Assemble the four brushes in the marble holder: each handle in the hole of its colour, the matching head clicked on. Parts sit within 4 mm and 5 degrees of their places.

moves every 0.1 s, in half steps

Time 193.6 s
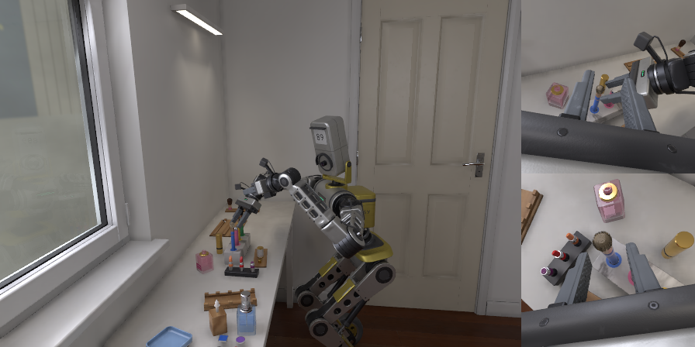C512 R470625597447574460439500579041e504602688 L486584574432536563568500573032e571616521

R523436563
R518436588
R509444606
R503456616
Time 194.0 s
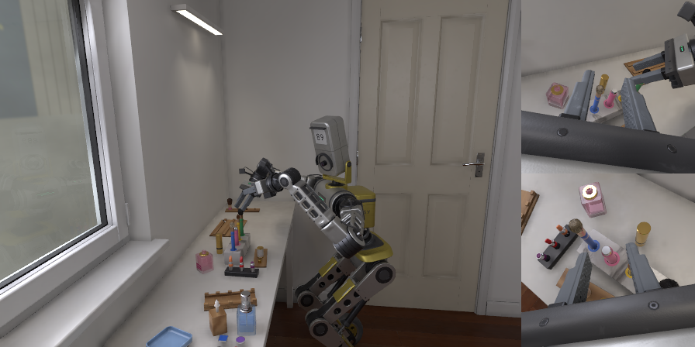C512 R474612616447574459439500579041e504597704 L486584574432536563568500573032e571616521

R496470621
R493480626e521504612
R489492627
R487496627500502500500
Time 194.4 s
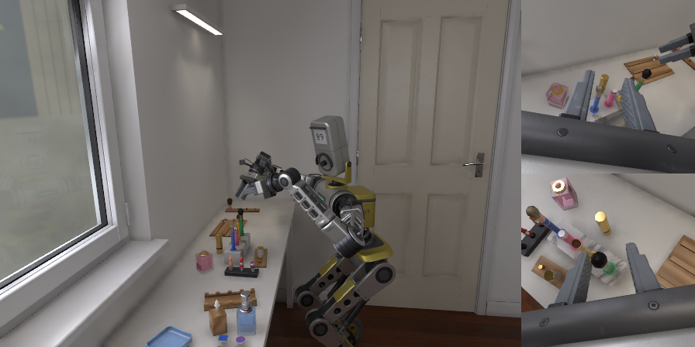C512 R472609643447574459439500580041e508598727 L486584574432536563568500573032e571615521

R483506626500510500500
R481510628500520498500
R481516628500536498500
R479520631502550500500
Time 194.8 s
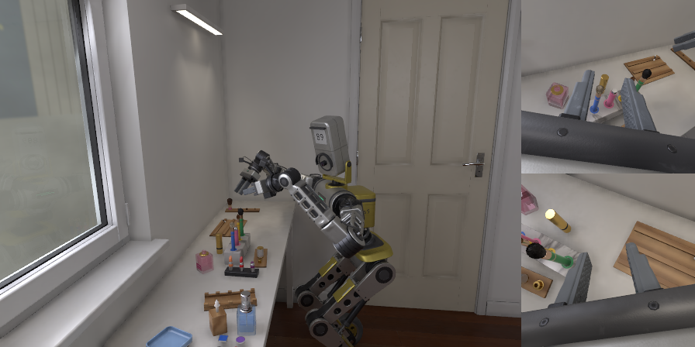C512 R468611670440574470456501590041e517603747 L486584574432536563568500573032e571616521

R477526631502560500500
R477530631500564500500
R479534631500564500500
R481538630502564500500e538508535
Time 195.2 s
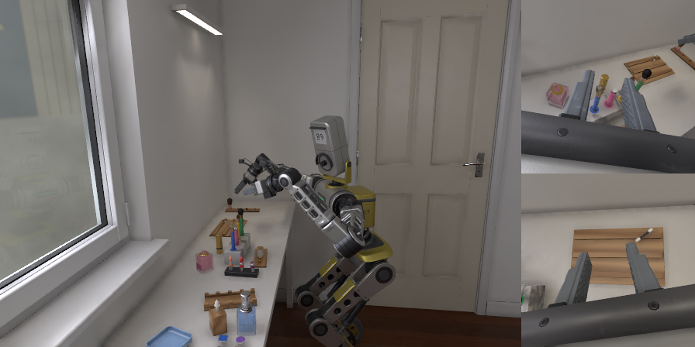C512 R463617698433574500500501600041e526606757 L486584574432536563568500573032e571616521

R481542628502564500500
R483544626500564500500
R484548624500564500500
R484552624502562500500
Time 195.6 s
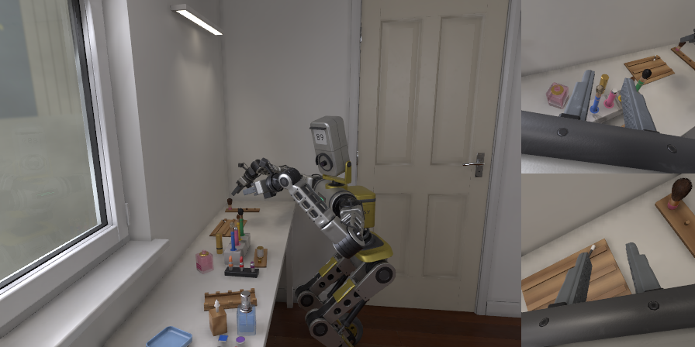C512 R459627725440574531546500589041e532609763 L486584574432536563568500573032e571616521

R485556619502562500500
R487560617500560500500
R485562609500548500500
R485560597500532500500
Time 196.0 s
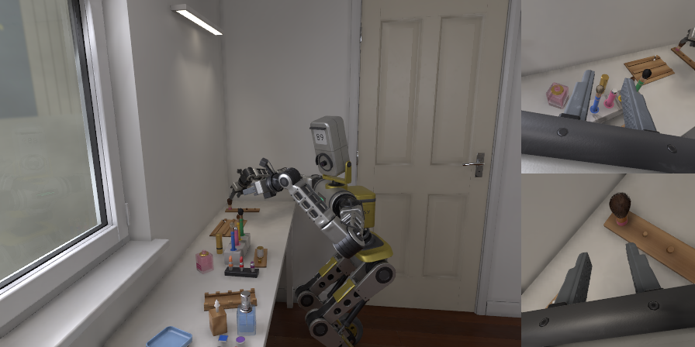C512 R456640749457575551576500565041e535613765 L486584574432536563568500573032e571616521

R488548570500518500500
R490532543
R493516518
hold
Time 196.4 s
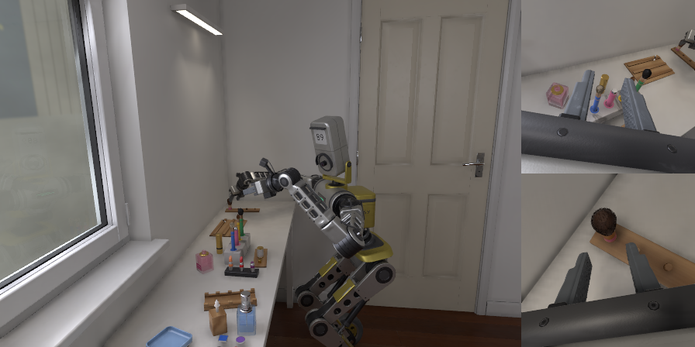C512 R454646757460575553580500560041e537615766 L486584574432536563568500573032e571616521

hold
hold
R495510507
R489520515
R481536526
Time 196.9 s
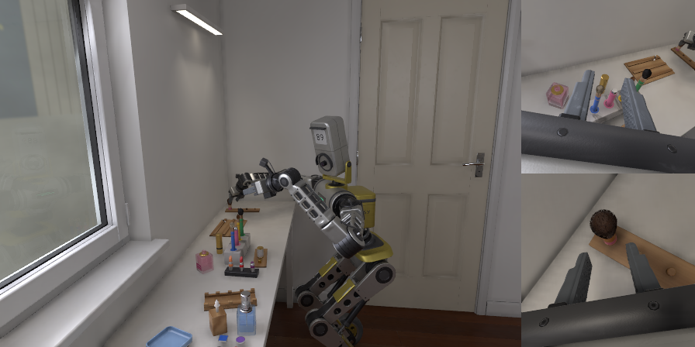C512 R453649759459574553580500561041e537616766 L486584574432536563568500573032e571616521

R474546534e500504500
R473550536
R476544533
R484534524
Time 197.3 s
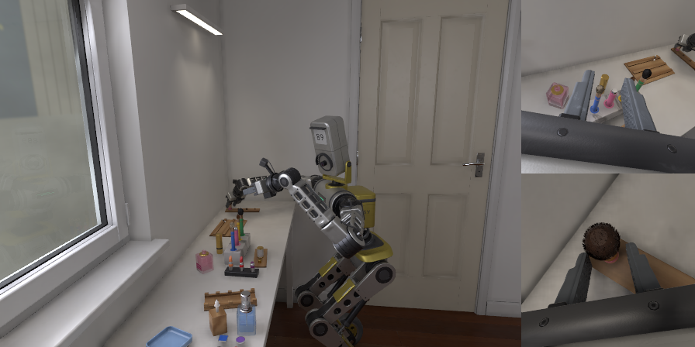C512 R447659767460575553580500560041e536617765 L486584574432536563568500573032e571616521

R489520515
R495508505
hold
R500500500
R500500500500500500460
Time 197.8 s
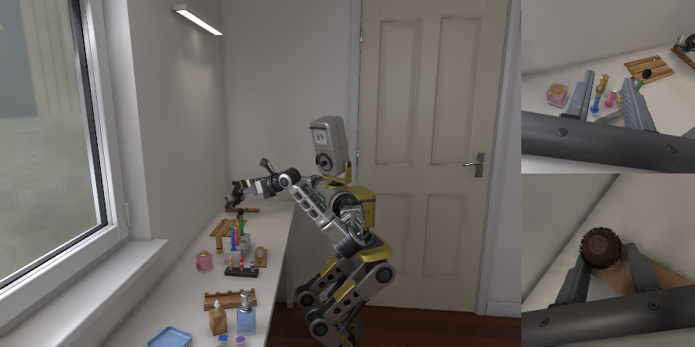C512 R446661768459574553579500561041e536618765 L486584574432536563568500573032e571616521

hold
hold
hold
hold
hold
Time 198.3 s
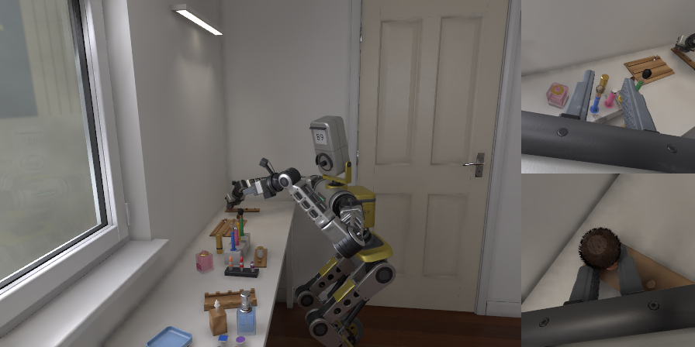C512 R446661768459574553579500561020e536618765 L486584574432536563568500573032e571616521

R500484500
R501464494
R506444470500498500500
R513434444500494500500
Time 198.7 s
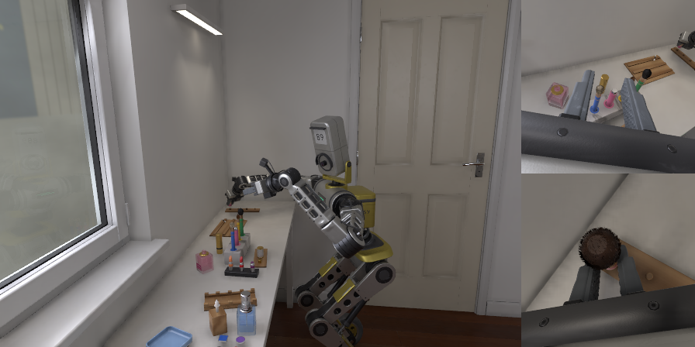C512 R447652764459574552579500562020e536617765 L486584574432536563568500573032e571616521

R519428421500484500500
R520426408500474500500
R521428400502468500500
R521432394500464500500
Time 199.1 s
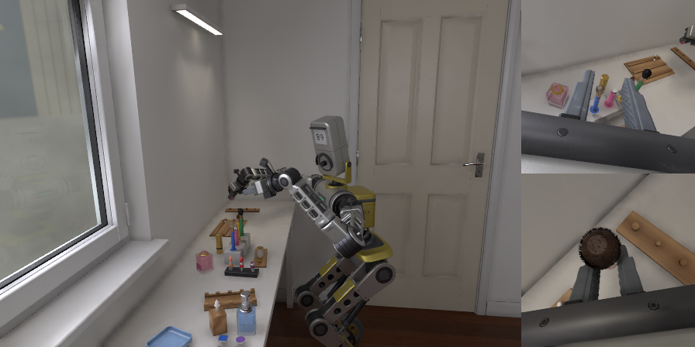C512 R452637744449574544565500576020e534613764 L486584574432536563568500573032e571616521

R521438392500462500500e485478489
R523442389500462498500e481476486
R522446387500462498500e476476480
R523448383500460500500
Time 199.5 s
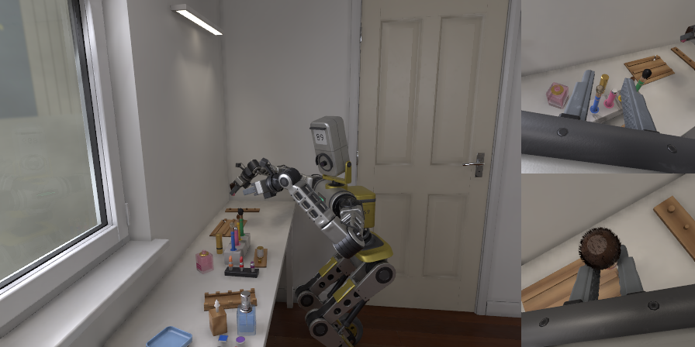C512 R457625720439574528541500591020e530608761 L486584574432536563568500573032e571616521

R525452383500462500500
R525456381500462500500
R525462381500462500500
R527466378500462500500
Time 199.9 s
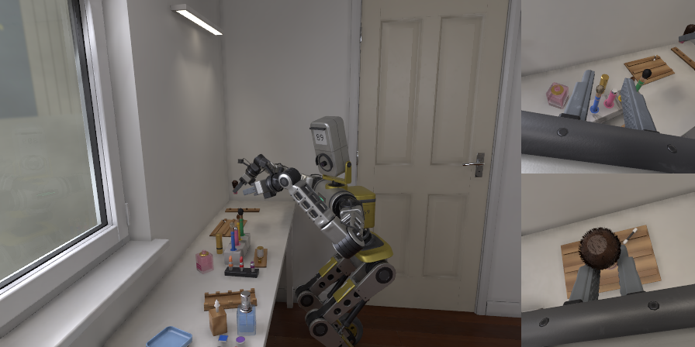C512 R462615695434574510514499599020e522604753 L486584574432536563568500573032e570616521

R528468376498462500500
R528472376498464498500e461472440
R528478378500472498500e462468432
R528484378500480500500
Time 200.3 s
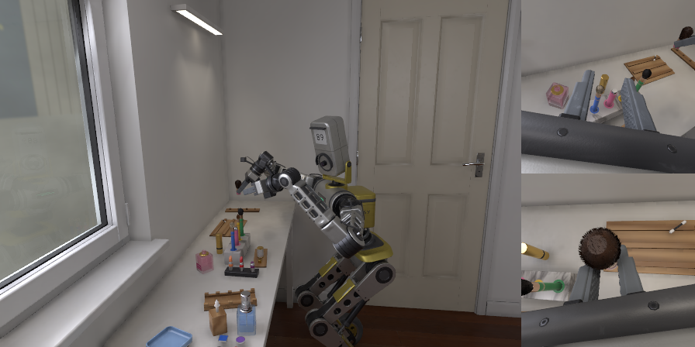C512 R469610668434575494491499600020e514598740 L486584574432536563568500573032e571616521

R528490378500488500500e468460413
R527492378e477450405
R527498380e481458396
R527504378e491458396
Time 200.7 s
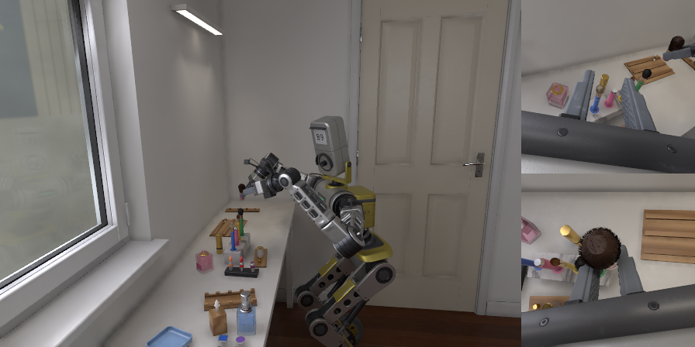C512 R475609642434575492488499599020e508589719 L486584574432536563568500573032e571616521

R525512381e499464394
R525518381
R523528381
R519536384
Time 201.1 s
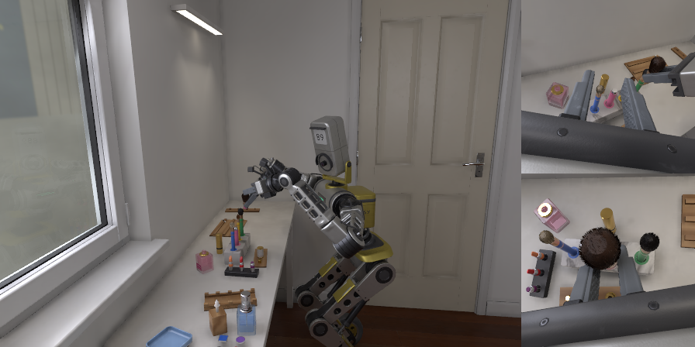C512 R480614617434575492488499599020e508585695 L486584574432536563568500573032e571616521

R513546393
R508554407
R500550437
R493540467
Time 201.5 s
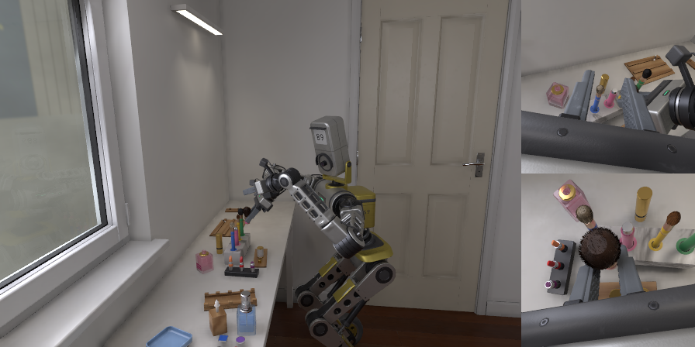C512 R481624600434575492488499599020e511589676 L486584574432536563568500573032e571616521

R492522489
hold
hold
R500500502
R498500502
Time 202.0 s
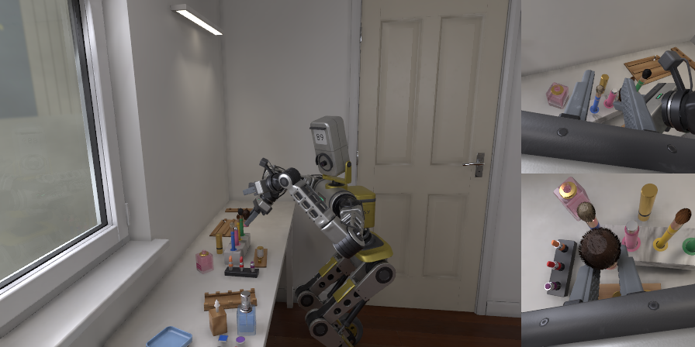C512 R481626599434575492488500599020e511591675 L486584574432536563568500573032e571616521

R487500509
R473500518
R458502527
R453506530
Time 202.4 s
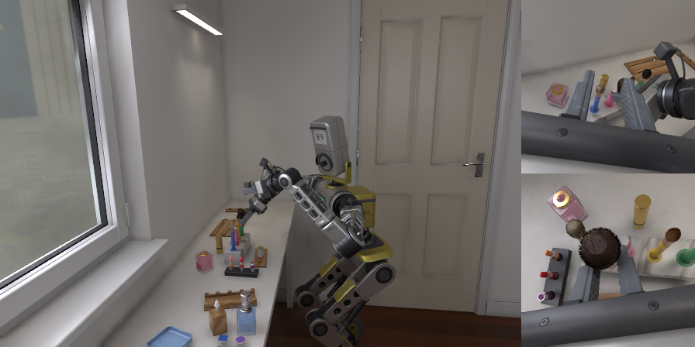C512 R474626603434575492488500599020e510591679 L486584574432536563568500573032e571616521

R456512527
R467516521
R484516509
R495516503
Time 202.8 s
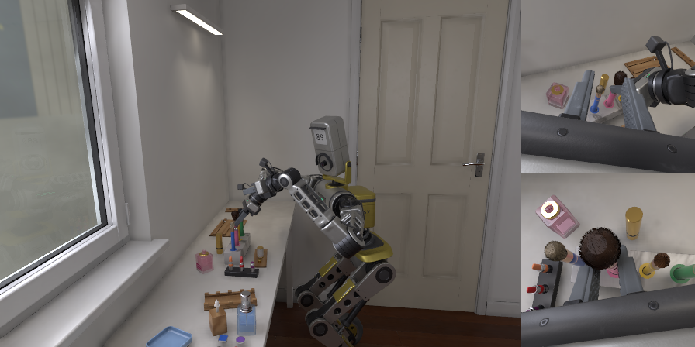C512 R469629607434575492488500599020e508593683 L486584574432536563568500573032e571616521

R500516500
R500514500
R500514500500500500500
hold
